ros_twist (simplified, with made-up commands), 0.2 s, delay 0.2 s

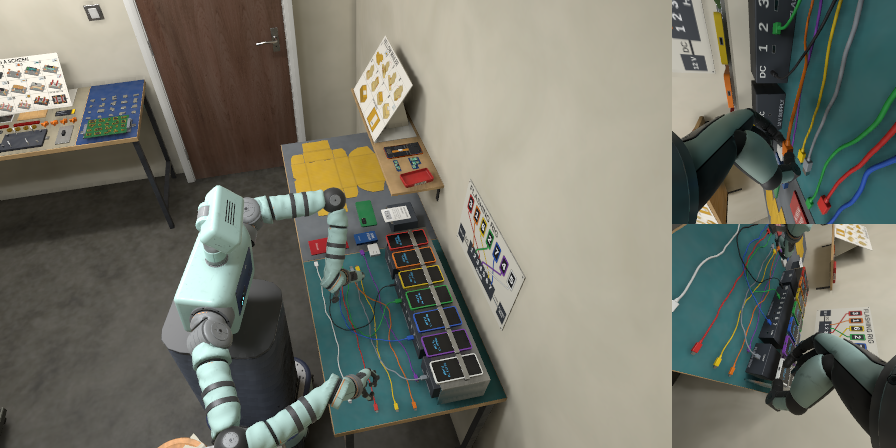R 531 -267 225, 56 -11 -82, 20 98 0, 11, tips 15 23 91, 14 56 92, 6 37 63. L 420 258 57, -18 60 -78, -95 -30 -1, 5, tips 15 -27 91, 15 -51 92, 6 -38 53. Base. Camera 523 -867 1635, -9 66 -75, 99 10 -3

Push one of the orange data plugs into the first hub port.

right_twist: {linear: {x: 0.000, y: 0.000, z: 0.000}, angular: {x: 0.00, y: 0.00, z: 0.00}}
right_gripper: {position: 0.010}
right_thumb: {thumb_x: 0.000, thumb_y: 0.000, thumb_z: 0.000}
right_index: {index_x: 0.000, index_y: 0.000, index_z: 0.000}
right_middle: {middle_x: 0.000, middle_y: 0.000, middle_z: 0.000}
left_twist: {linear: {x: 0.037, y: -0.052, z: 0.020}, angular: {x: 0.01, y: 0.00, z: -0.71}}
left_gripper: {position: 0.000}
left_thumb: {thumb_x: 0.000, thumb_y: 0.000, thumb_z: 0.000}
left_index: {index_x: 0.000, index_y: 0.000, index_z: 0.000}
left_middle: {middle_x: 0.000, middle_y: 0.000, middle_z: 0.000}
cmd_vel: {linear: {x: 0.000, y: 0.000}, angular: {z: 0.00}}
